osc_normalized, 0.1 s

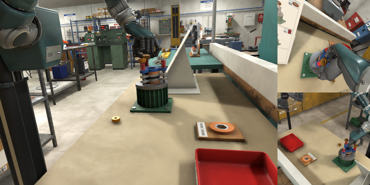R 472 -15 171, 1 1 -100, 84 -54 0, 21, tips 17 22 107, 17 71 107, 6 44 74, -10 41 66, -22 39 60. Base. Camera 484 -772 264, -6 96 -28, 100 5 -7

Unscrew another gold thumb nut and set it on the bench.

[0.000, 0.000, 0.000, -0.001, -0.001, -0.293, 0.72, 0.003, 0.006, -0.003, 0.003, -0.006, 0.000, 0.000, 0.000, 0.000, 0.000, 0.000, 0.000, 0.000, 0.000, 0.000, 0.000, 0.000, 0.000]
